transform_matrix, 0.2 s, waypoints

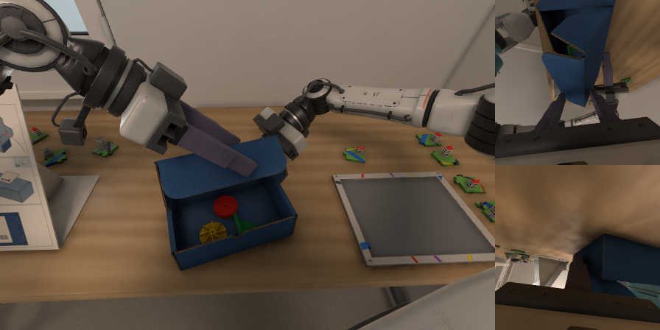R 491 -130 46, -14 86 -50, -99 -16 0, 0. L 402 -115 192, -12 -71 -70, 99 -2 -14, 62. Base. Camera 145 -30 441, 65 -26 -71, -37 -93 0
right matrix: 0.080 -0.987 -0.138 0.491 -0.491 -0.159 0.856 -0.130 -0.867 -0.001 -0.498 0.046; gripper: 0.000
left matrix: -0.082 0.990 -0.115 0.402 0.707 -0.023 -0.706 -0.115 -0.702 -0.140 -0.698 0.192; gripper: 0.062
base: 0.000 0.000 0.000

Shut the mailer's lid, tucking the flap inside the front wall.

right matrix: 0.077 -0.989 -0.129 0.491 -0.497 -0.150 0.854 -0.130 -0.864 -0.002 -0.503 0.046
left matrix: 0.117 0.990 0.077 0.387 0.706 -0.029 -0.708 -0.115 -0.698 0.137 -0.702 0.147
